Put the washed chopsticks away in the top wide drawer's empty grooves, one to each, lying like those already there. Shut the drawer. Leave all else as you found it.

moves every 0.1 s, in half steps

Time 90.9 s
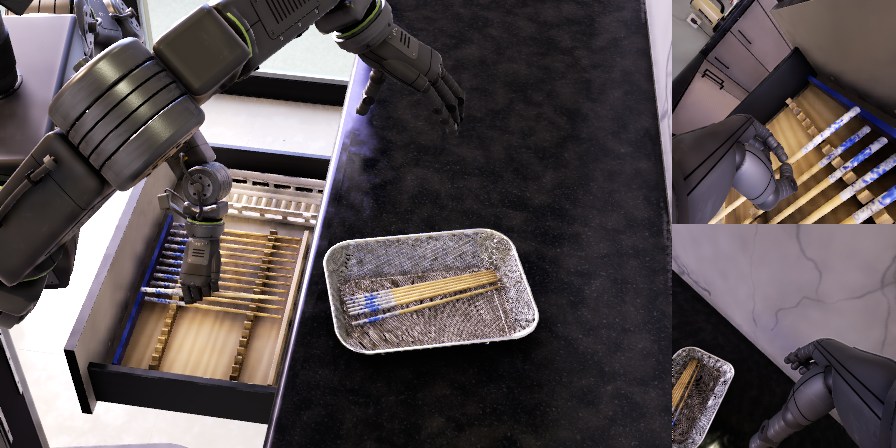C546 R522676466499600500599501488080t513490603i518589604m503590605r489590602l476588586e459627403 L444827527501600505515495599000t514468590i516454592m506462553r491465548l482466544e410732584

L498540479503504512500
L499536484502502511500
L498530489502502507500
L498524493
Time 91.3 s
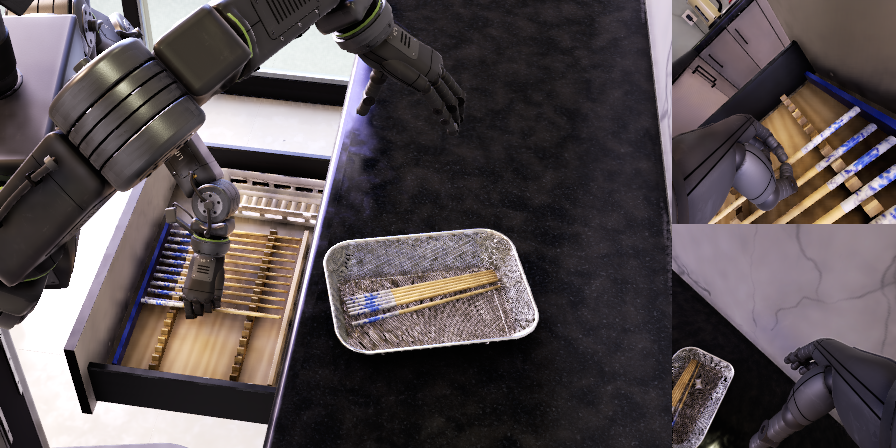C546 R522676466499600500599501488080t513490603i518589604m503590605r489590602l476588586e459627403 L444834524494600506517495598000t514468590i516454592m506462553r491465548l482466544e413739579

L498520496
L498518499
L498512499
hold
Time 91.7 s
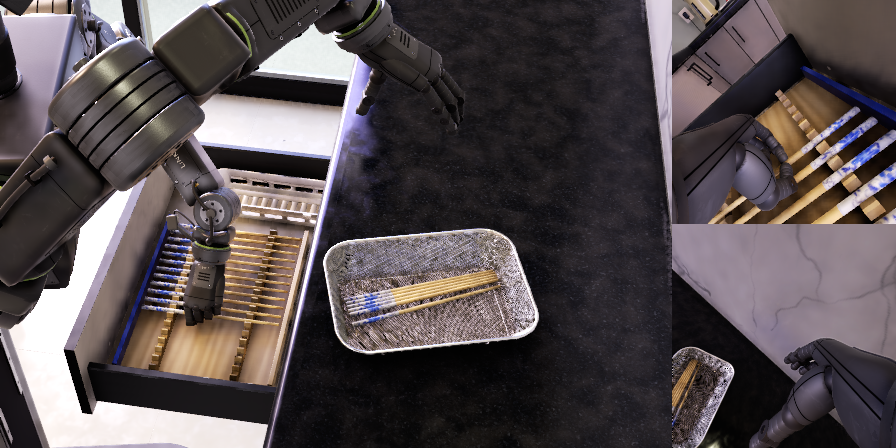C546 R521676466499600500599501488080t513490603i518589604m503590605r489590602l476588586e459627403 L444837524493600507518495598000t515468590i516454592m506462553r491465548l482466544e413741577

hold
hold
hold
Lt501497499r500499500
L498504499t500499500i500502499
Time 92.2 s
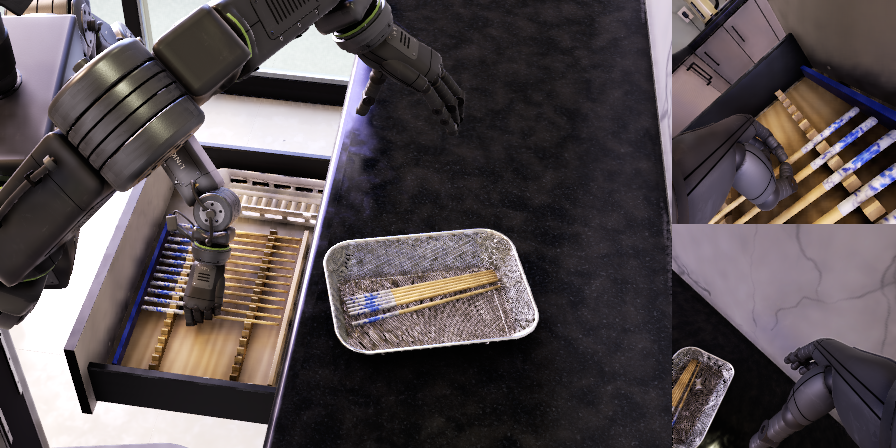C546 R522676466499600500599501488080t513490603i518589604m503590605r489590602l476588586e459627403 L444837524493600507518494598000t515468590i516454592m506462553r491465548l482466544e413741577

L498502499t500501500i500499500r500501500
L500496500r500501500
L500482503t500502500i500498500
L502464504t500503500i500497500
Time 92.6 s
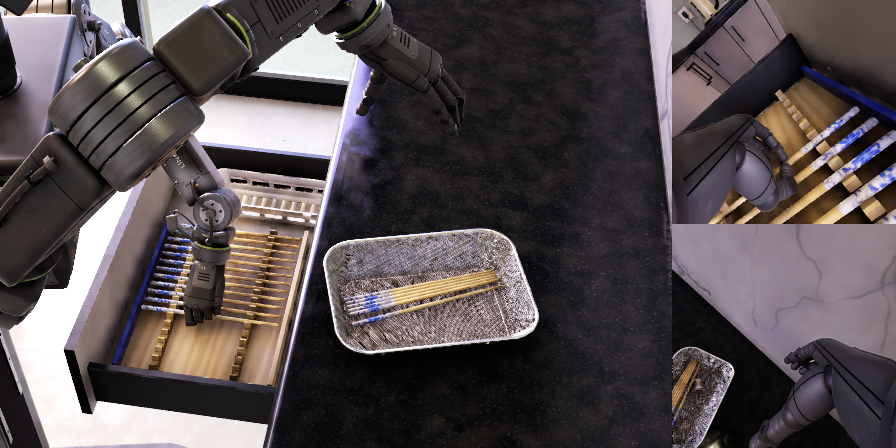C546 R522676466499600500599501488080t513490603i518589604m503590605r489590602l476588586e459627403 L444836524493600507518494598000t514469590i516453592m506462553r491465548l482466544e413740577

L513442500500496500500t500504500i499496500m500500502r500500501l500500501
L526424492500494497500m500501505l500500502
L547404480502488494500t500502501m500500505r500501505l500501503
L565388473502486491500i500499500m500500505l500500502
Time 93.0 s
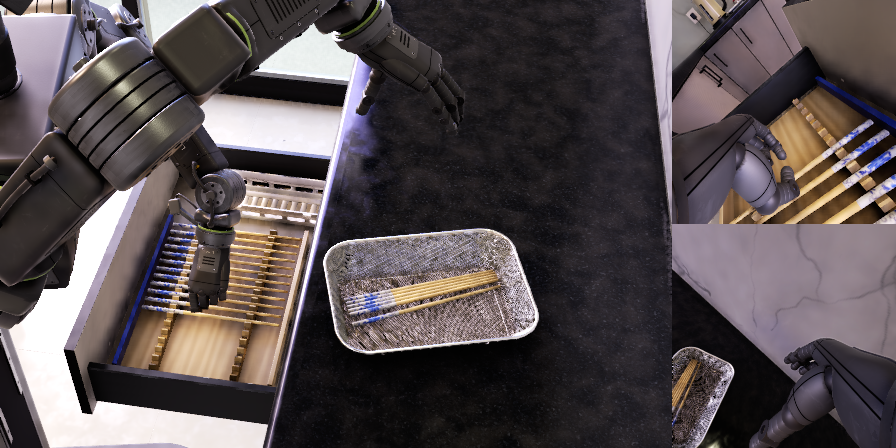C546 R521676466499600500599501488080t513490603i518589604m503590605r489590602l476588586e459627403 L448825523495600507514494599004t514473590i515449592m506463558r491466550l482466546e414735582

L577378467502482491500m500500504r500500503l501502503
L582374464502482491500m500501503r500500502
L582374464502482491500m500500502r500500502l501501502
L583376462502482491500
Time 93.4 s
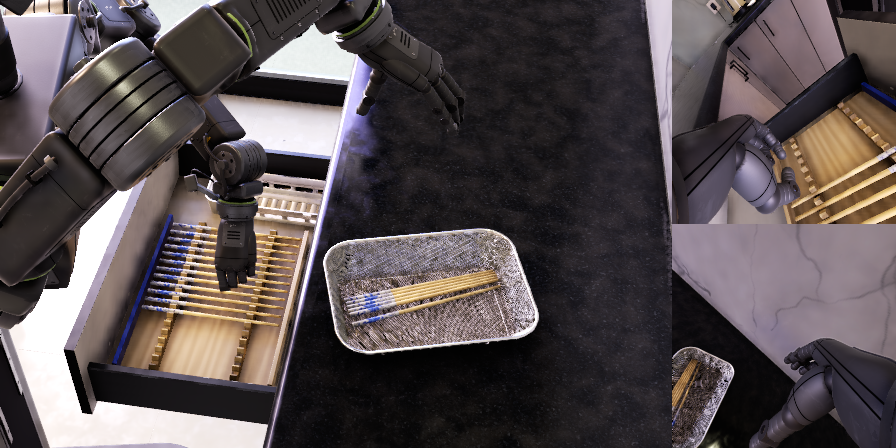C546 R522676466499600500599501488080t513490603i518589604m503590605r489590602l476588586e459627403 L462804518499600508504492600005t514473591i515448592m506463561r492466554l482468548e418730585

L589382461502482491500r500500502
L594388458502482491500l500499501
L603398455503482490500
L610410453503482490500
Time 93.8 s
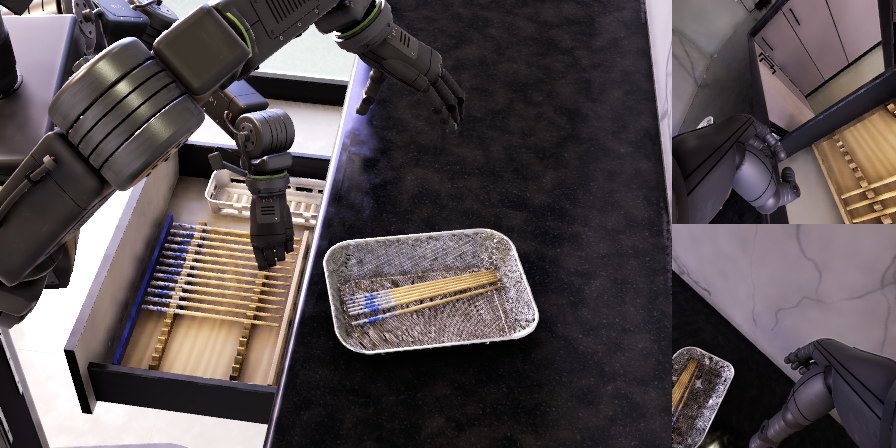C546 R522676466499600500599501488080t513490603i518589604m503590605r489590602l476588586e459627403 L478785511503599510493491599005t514473591i515448592m506463562r492466556l482467550e427731583

L618430449503482490500e592522447
L625448446503482490500
L632468444504482491500
L636482442504482491500
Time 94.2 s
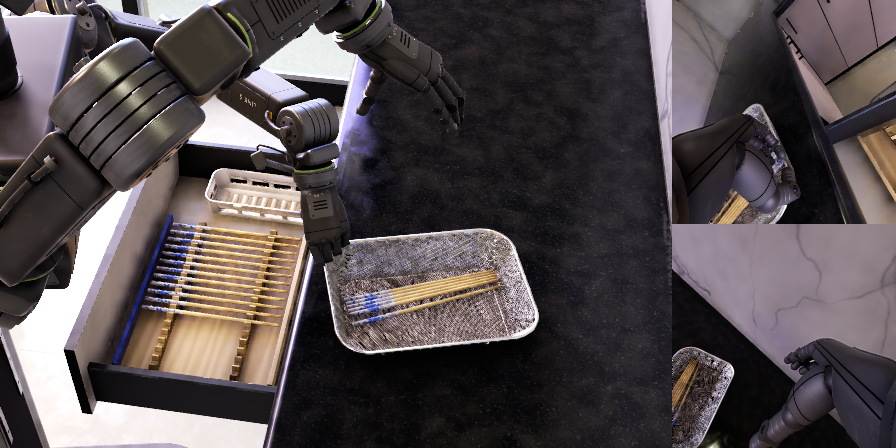C546 R522676466499600500599501488080t513490603i518589604m503590605r489590602l476588586e459627403 L499775503507599512482489598005t514473591i515448592m506463562r492466556l482467550e442734573

L638490438504484491500
L637498440506484489500
L622518447504486491500
L603542455504486491500
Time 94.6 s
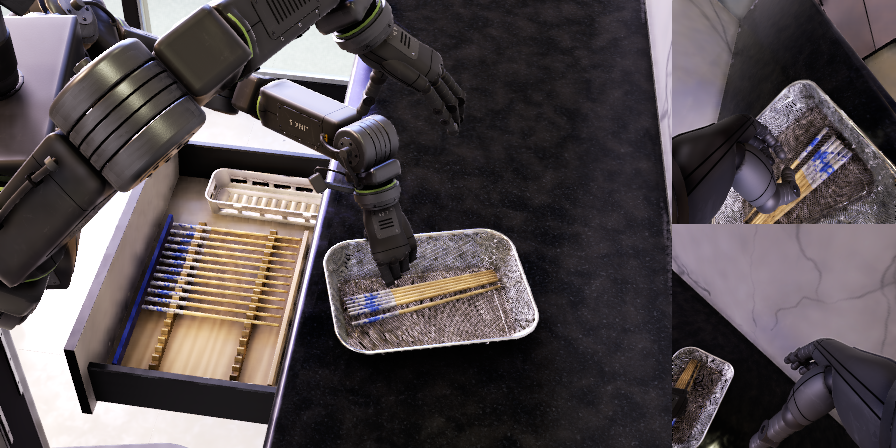C546 R522676466499600500599501488080t513490603i518589604m503590605r489590602l476588586e459627403 L523774493510598516472488595005t514473591i515448592m506463562r492466556l482467550e458736556

L570562470
L540568483
L515552494501498496500
hold
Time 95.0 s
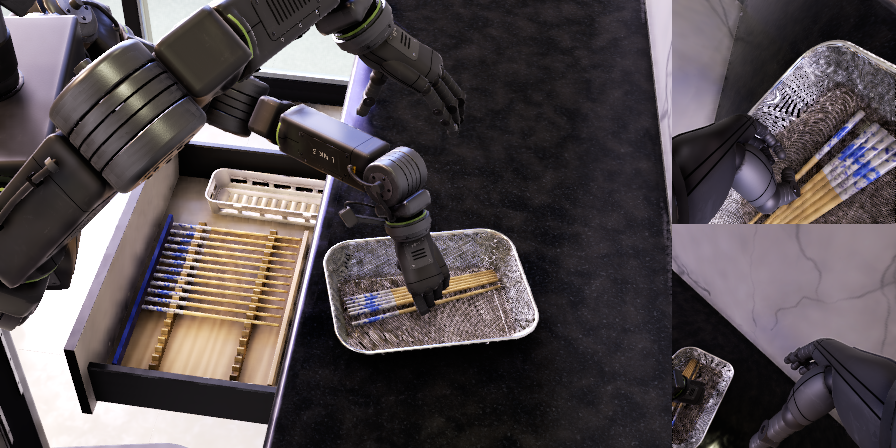C546 R522676466499600500599501488080t513490603i518589604m503590605r489590602l476588586e459627403 L533784489511598517468487594005t514473591i515448592m506463562r492466556l482467550e462737547

hold
L497502500
hold
hold
hold
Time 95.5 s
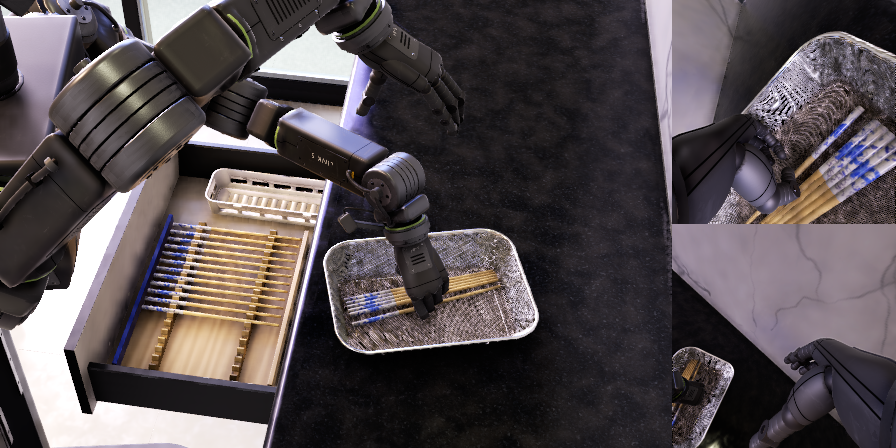C546 R522676466499600500599501488080t513490603i518589604m503590605r489590602l476588586e459627403 L533786489512598517468487594005t514473591i515448592m506463562r492466556l482467550e462738547

hold
L497500500
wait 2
L498508499
L498516499
L498524496500502500500
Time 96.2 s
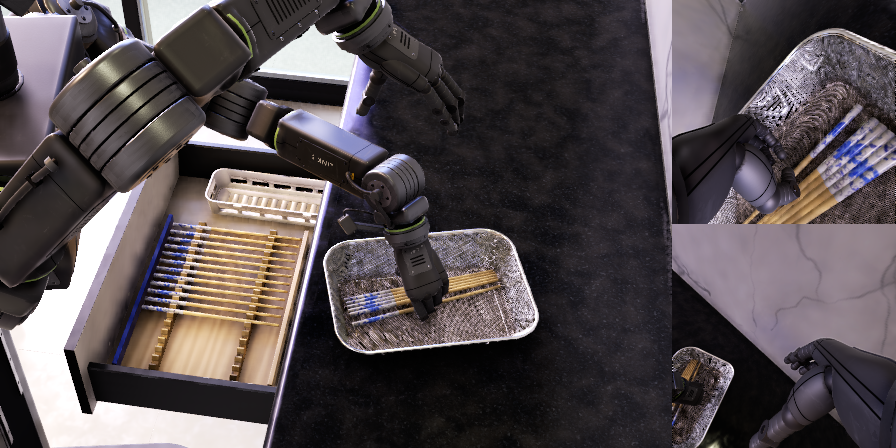C546 R522676466499600500599501488080t513490603i518589604m503590605r489590602l476588586e459627403 L533787489512598517468487594005t514473591i515448592m506463562r492466556l482467550e462738546

L500524497
L500520497497502498500
L500514497491500498500
L498508493490498507500
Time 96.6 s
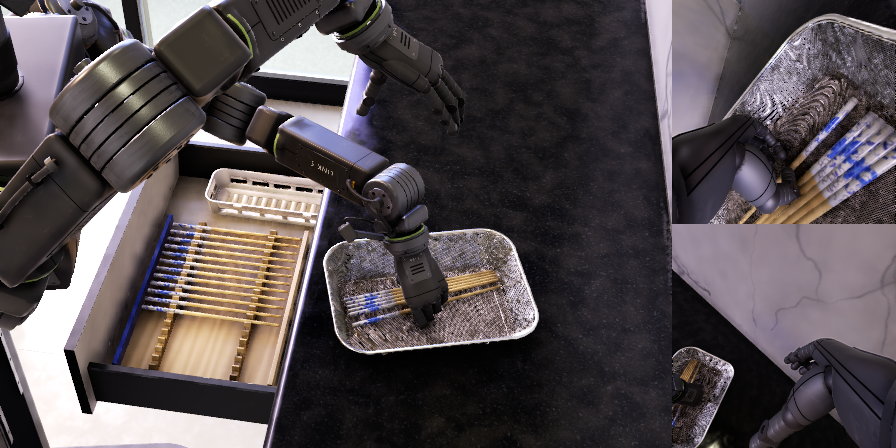C546 R522676466499600500599501488080t513490603i518589604m503590605r489590602l476588586e459627403 L533791488513598516469489594005t514473591i515448592m506463562r492466556l482467550e461739545

L500502487490498517500
L500500483492498524500
L502500481492498524500
L501500486494498518500
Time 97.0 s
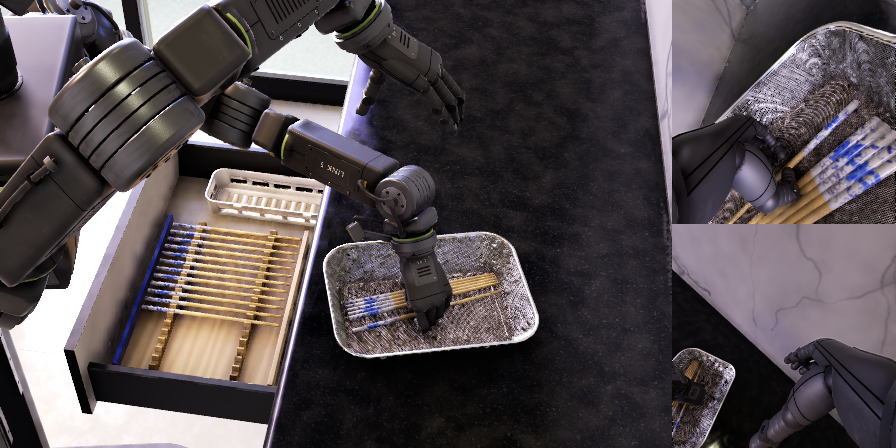C546 R522676466499600500599501488080t513490603i518589604m503590605r489590602l476588586e459627403 L533792486501600510469491595005t514473591i515449591m506463562r492466556l482467550e464738541

hold
Li499499501
Li499498501
hold
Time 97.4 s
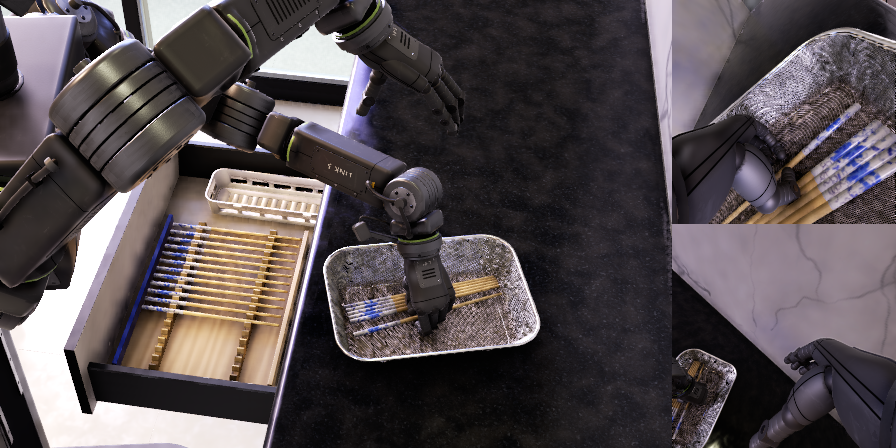C546 R521676466499600500599501488080t513490603i518589604m503590605r489590602l476588586e459627403 L533791485497600508468491594005t514473591i515449591m506463562r492466556l482467550e465738539

L497500500498500499500t500497500i500502501
L496502499492498497500t500495500i500505501
L496504499488494496500
L494504501488494496500t500496500i501505500
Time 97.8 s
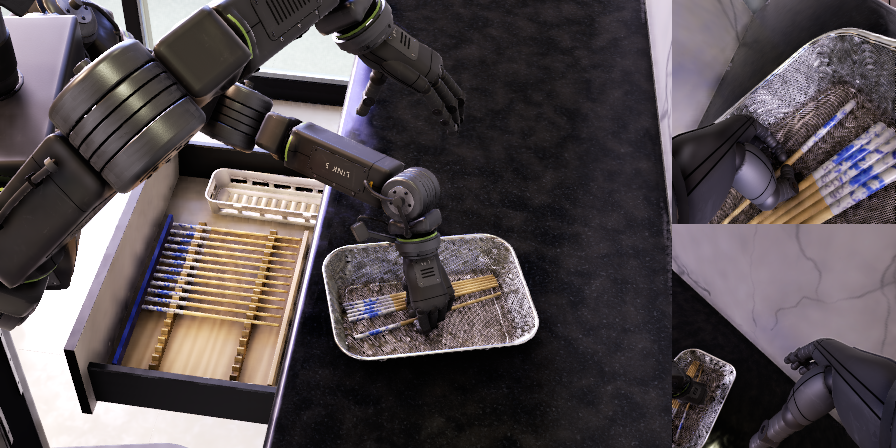C546 R522676466499600500599501488080t513490603i518589604m503590605r489590602l476588586e459627403 L533792485498600505467495594000t514469591i515453592m506463562r492466556l482467550e464739540

Lt500497500i501505500
L497504500t500501499i500502499
L497504500t501498497i500503497m500500498r500500498l500500499
L497498500m500500497l500500498
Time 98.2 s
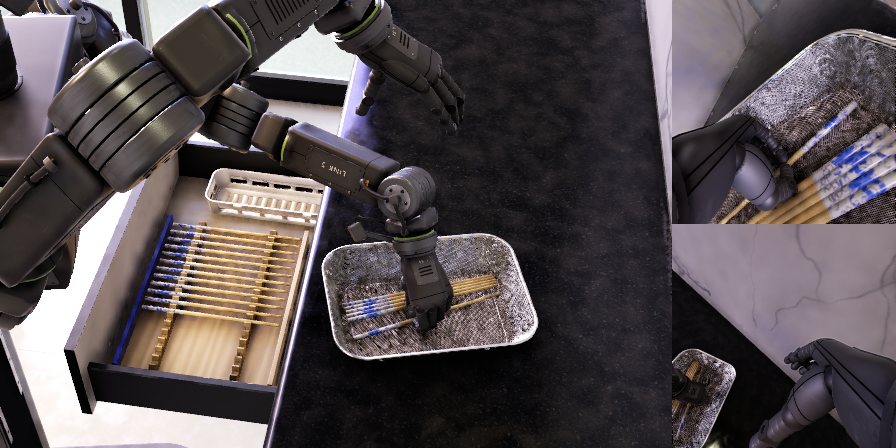C546 R521676466499600500599501488080t513490603i518589604m503590605r489590602l476588586e459627403 L533792484499600502466498594000t514469590i516454592m506463562r492466556l482467550e463739541

L497488500t501496498i501504498r500500497
L497476500t501495499m500500497l501500498
L497464500r500500498l501499498
L497452500m500500497r500500498
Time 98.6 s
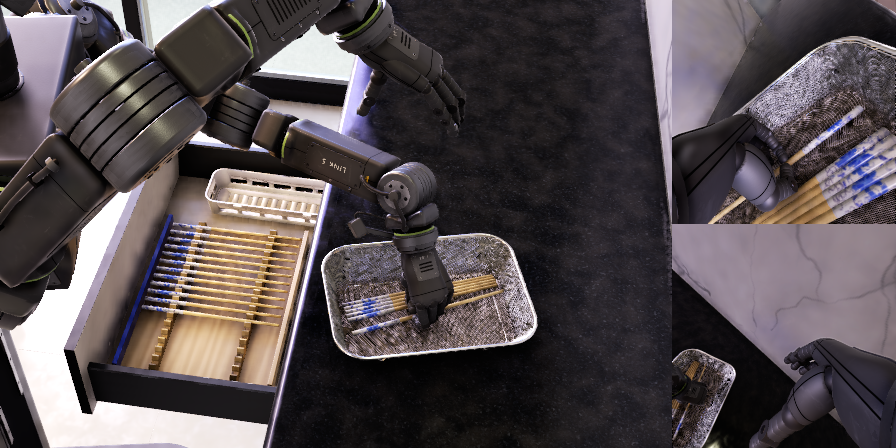C546 R522676466499600500599501488080t513490603i518589604m503590605r489590602l476588586e459627403 L533789485499600502466498594000t514468590i516454592m506463558r492467553l482467547e463739542

L497448498
L498460499i501505497m500500497r500500498l500500498
L498478499
hold
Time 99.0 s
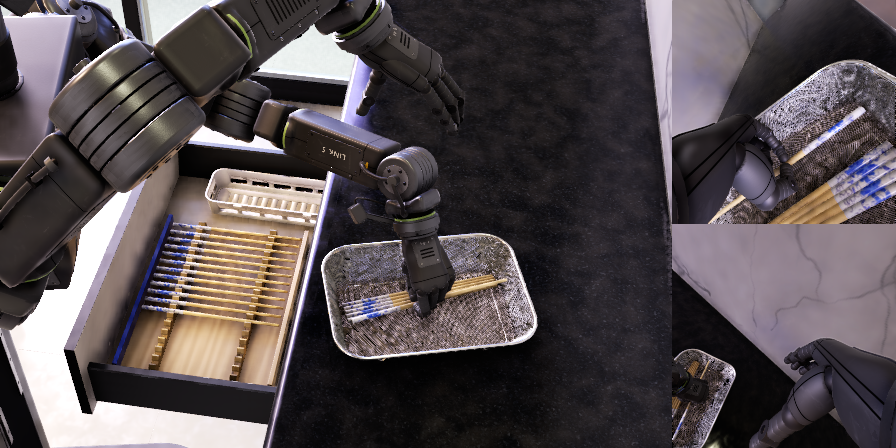C546 R522676466499600500599501488080t513490603i518589604m503590605r489590602l476588586e459627403 L533782485499600502466498594000t514468590i516454592m506463555r492467550l482466545e463737544

Lm500500499r500499498l500499498
hold
L497494500
L493474502500502500500
L486450505t501496498r500499499
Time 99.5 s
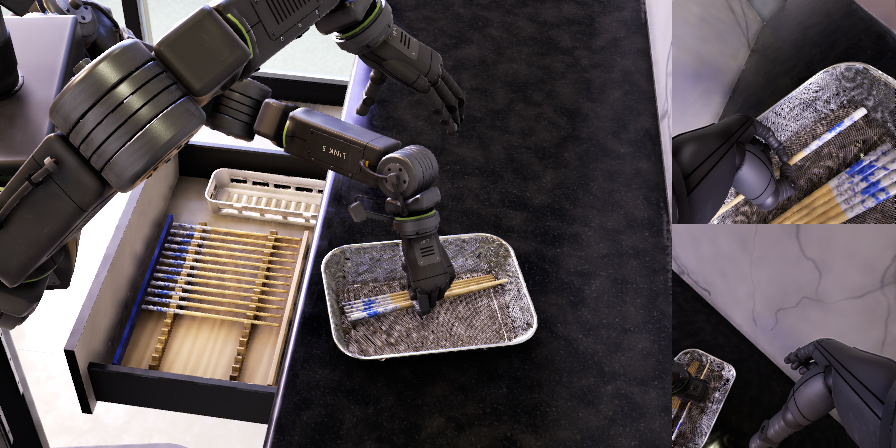C546 R522676466499600500599501488080t513490603i518589604m503590605r489590602l476588586e459627403 L532781485499600502466498594000t514468590i516454592m506463554r492466549l482465543e464737545

L465428514500504500500e495482544
L440424523500508500500e487472570
L407444538500512500500e465478591
L381472549502516501500
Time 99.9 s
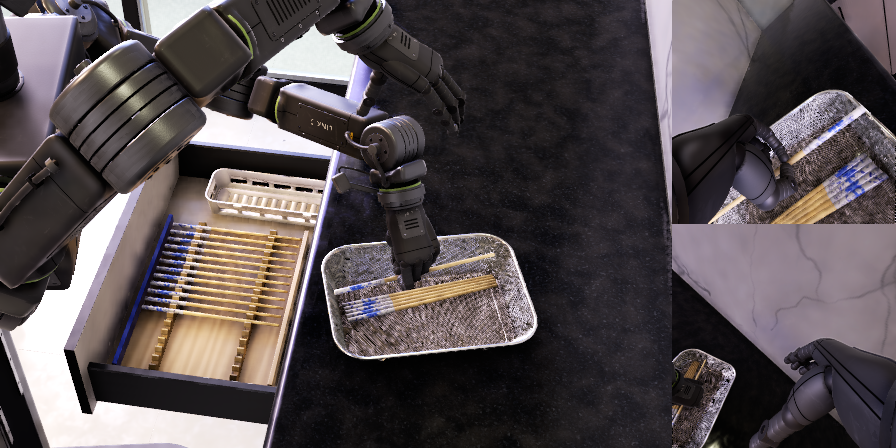C546 R522676466499600500599501488080t513490603i518589604m503590605r489590602l476588586e459627403 L524769488500600502469498595000t515468590i516454592m506463554r492465548l482465543e461733555

L364492556502518501500
L359500559500518503500
L357502558500520503500
L357504558500520503500
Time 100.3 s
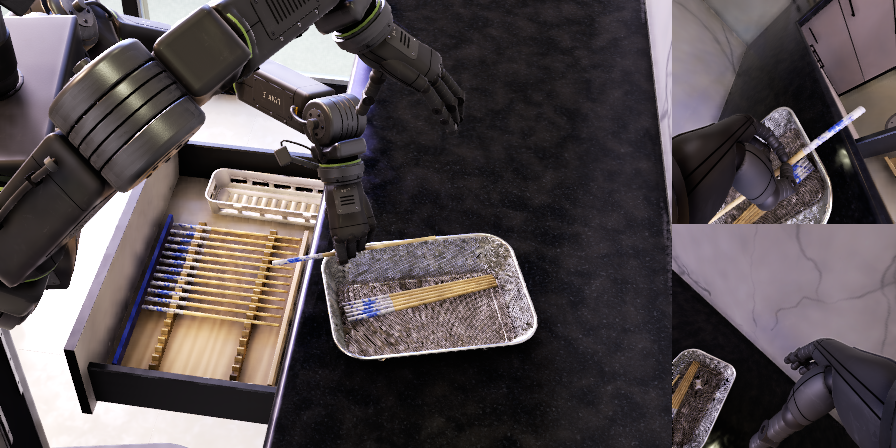C546 R521676466499600500599501488080t513490603i518589604m503590605r489590602l476588586e459627403 L502768498501600503479498598000t515468590i516454592m506463554r492465548l482465543e446733572

L358504556502520504500
L360508558502520504500
L364518556503520502500
L365530554502520501500
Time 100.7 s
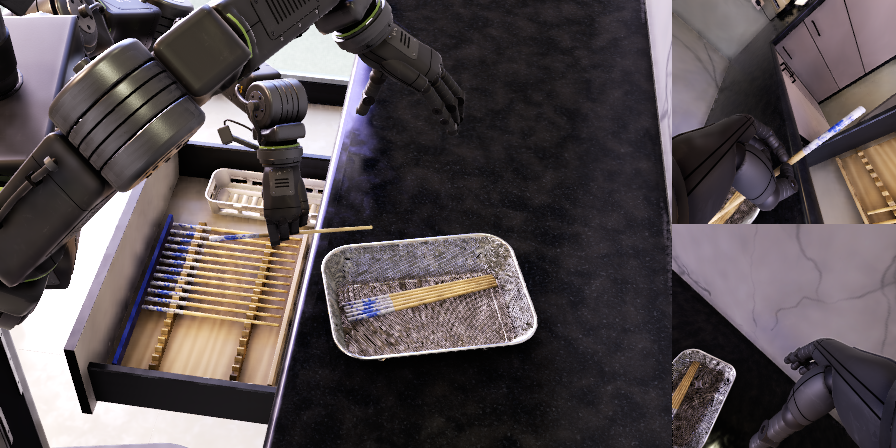C546 R522676466499600500599501488080t513490603i518589604m503590605r489590602l476588586e459627403 L478770508500600504490497599000t515468590i516454592m506463554r492465548l482465543e429726585

L370548550502522501500
L377564548502522501500
L393584543503522502500
L411600536503518502500
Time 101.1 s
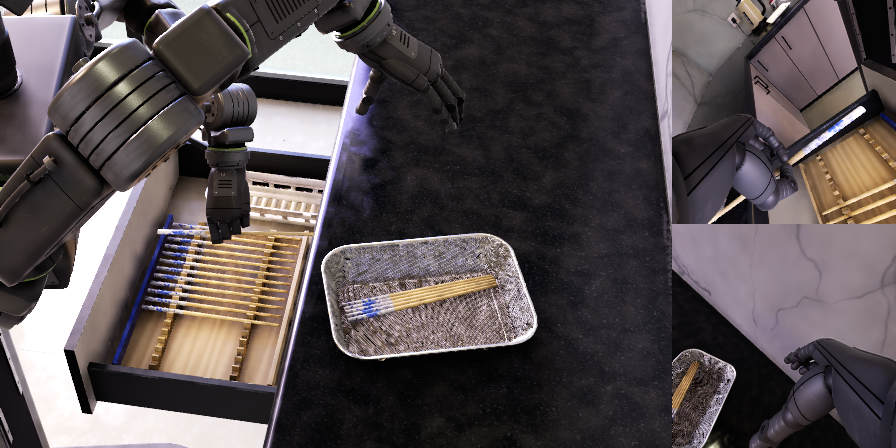C546 R521676466499600500599501488080t513490603i518589604m503590605r489590602l476588586e459627403 L457780517501600504503496600000t515468590i516454592m506463554r492465548l482465543e416715593

L432616527502514501500
L450628520502512501500
L462638514502510501500
L470640510502508501500
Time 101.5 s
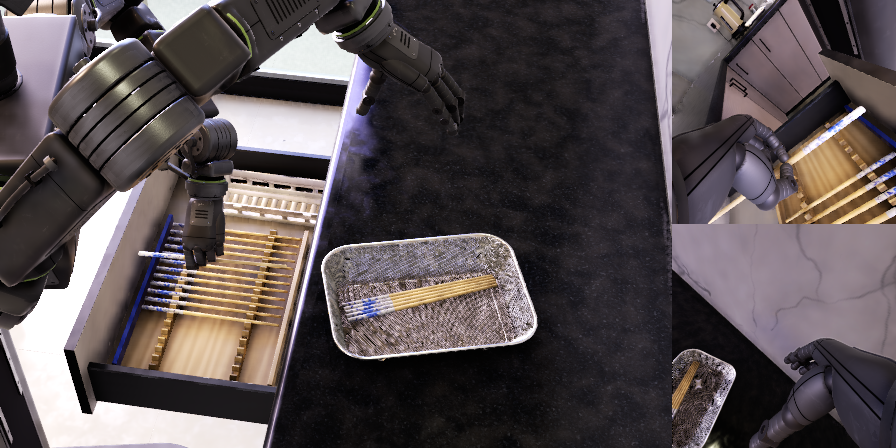C546 R522676466499600500599501488080t513490603i518589604m503590605r489590602l476588586e459627403 L448801521500600505511495599000t515468590i516454592m506463554r492465548l482465543e412720591

L475630506500506500500
L478614506501506498500
L484588505
L488564503
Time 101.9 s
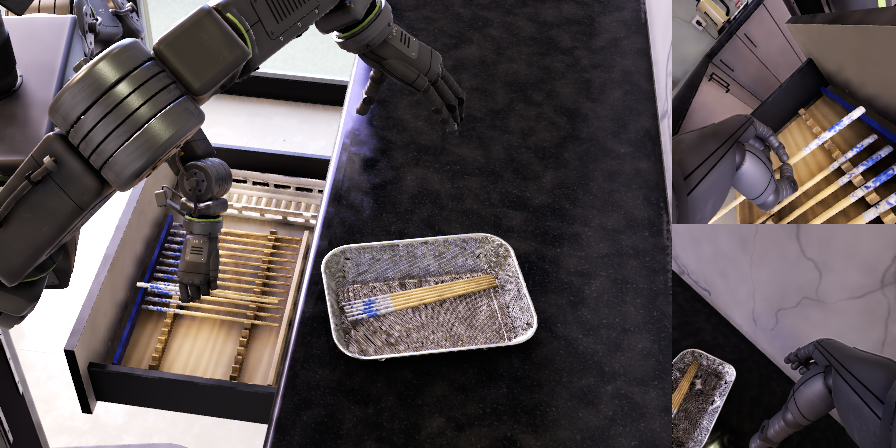C546 R522676466499600500599501488080t513490603i518589604m503590605r489590602l476588586e459627403 L444822522501600505514495599000t515468590i516454592m506463554r492465548l482465543e410731585

L492536501
L496516499
L498504499
L500500497500502500500
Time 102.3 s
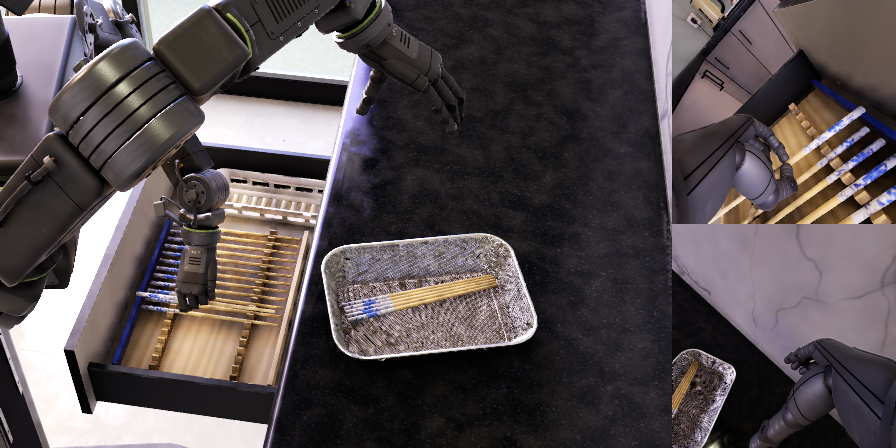C546 R522676466499600500599501488080t513490603i518589604m503590605r489590602l476588586e459627403 L443827523501600505514495599000t515468590i516454592m506463554r492465548l482465543e410734583

hold
hold
L498498499t502496498
L500500497
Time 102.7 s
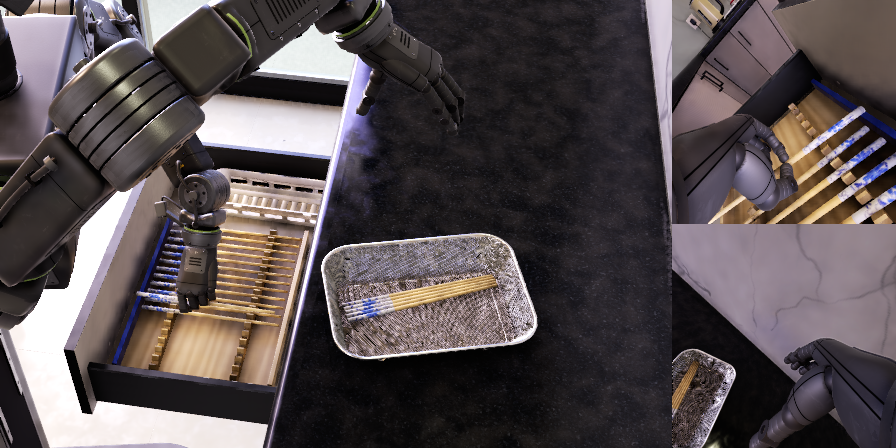C546 R522676466499600500599501488080t513490603i518589604m503590605r489590602l476588586e459627403 L443827522501600505515495599000t515468590i516454592m506463554r492465548l482465543e410734583

L500514490500496503500
L500528483502494504500
L500536480502494507500
L500534483
